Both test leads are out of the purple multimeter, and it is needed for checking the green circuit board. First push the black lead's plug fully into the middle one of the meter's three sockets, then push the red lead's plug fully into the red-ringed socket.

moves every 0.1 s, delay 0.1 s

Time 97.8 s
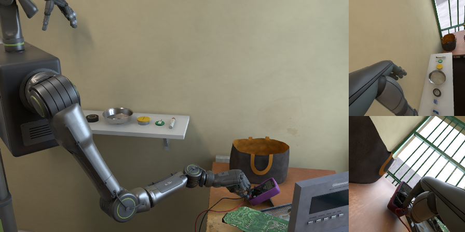C523 R575712555566574492575434506000t509549646i521563648m508554574r488551567l474549560e454686501 L372560655500600500420500440114t518513647i525376648m505376649r485375645l467377622e268524649

Rt513530487
R500500498499499501500t512521492i503479490m500500502r500499502l501499502
R501500497498497501500t510504499i500497498m500498508r500499504l501499504
R501499497495494503500t510491502i498510501m500498509r500498509l501498508
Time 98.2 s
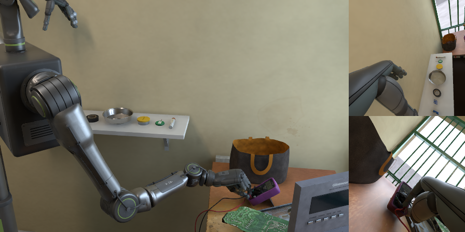C523 R575712555566575492575434506000t508549646i521562648m508554575r488551567l474549561e454687501 L372560655500600500420500440114t518513647i525376648m505376649r485375645l467377622e268525649

R502498495493491505500t510490502i498512501r500498506l500499505
R502497495490488507500t509491501i498511501r500499503l500499503
R501494495488486508500t503495501m499500503r500500502l500500502
R500492496487485509500t500499500i500501500r500500502
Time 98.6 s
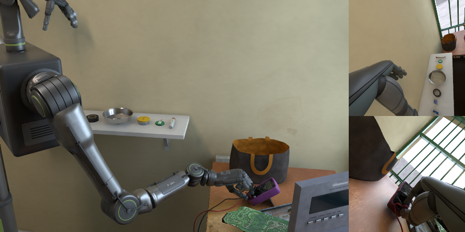C523 R575712554564577492577438514004t518540648i519571649m508552583r489548575l475547567e455686497 L372560655500600500420500440114t518513647i525376648m505376649r485375645l467377622e268525650

R498491497486484509500t498501500i500499500m500500503l500500502
R497490498487484509500m500500503r500500502l500500502
R496491500489486508500r500500502
R497493500493490506500
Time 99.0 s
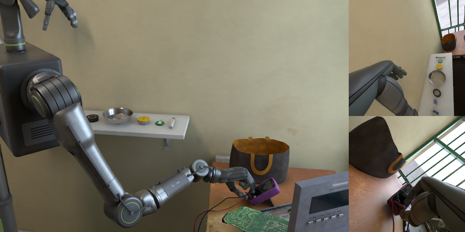C523 R575710553557581489578450537007t518538648i519574649m508552587r489548577l474547570e459685492 L372560655500600500420500440114t518513647i525376648m505376649r485375645l467377622e268525650

hold
hold
Rl501499500
R500499499500500500500
